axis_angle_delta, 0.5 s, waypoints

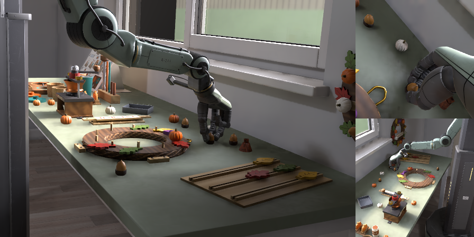R 153 628 28, 0 0 -100, 1 100 0, 16, tips 20 38 148, 31 73 150, 8 74 149, -14 49 78. Base. Camera 1035 -559 380, -64 74 -20, 75 66 5

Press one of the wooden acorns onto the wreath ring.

position: 0.0 0.0 0.0; rotation: -0.72 0.69 -0.06 0.4; gripper: 0.1; thumb: 0.1 0.9 -0.2; index: -0.1 -0.4 -0.1; middle: 0.0 -0.4 -0.1; ring: 0.0 0.1 -0.6
base: 0.1 0.0 0.0
